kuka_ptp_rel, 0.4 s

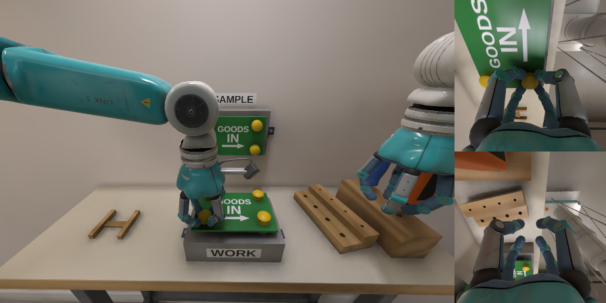R joints 71 71 -83 122 -97 74 112, 371 -283 158, -1 0 -100, -70 72 0, 30, tips 0 -22 123, 22 0 124, 0 22 123, -21 0 123. L joints 74 26 -83 97 -105 79 -50, 392 45 100, 1 0 -100, -72 -70 0, 22, tips 0 17 122, 18 0 122, 0 -18 122, -17 0 122. Torso joints 570. Base. Head 0 25. Camera 168 0 347, 91 0 -42, 0 -100 0

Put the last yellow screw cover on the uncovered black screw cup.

R: PTP_REL {A1 0.02, A2 0.00, A3 0.00, A4 0.07, A5 -0.02, A6 0.02, A7 0.08}
R: GRIP(31.4)
L: PTP_REL {A1 0.25, A2 0.23, A3 0.30, A4 0.35, A5 0.38, A6 0.19, A7 0.06}
L: GRIP(27.0)
L: SET_thumb({thumb_x 0.0, thumb_y 10.4, thumb_z 3.3})
L: SET_index({index_x 14.0, index_y -2.0, index_z 5.2})
L: SET_middle({middle_x 0.0, middle_y -15.3, middle_z 6.0})
L: SET_ring({ring_x -14.1, ring_y -2.0, ring_z 5.2})
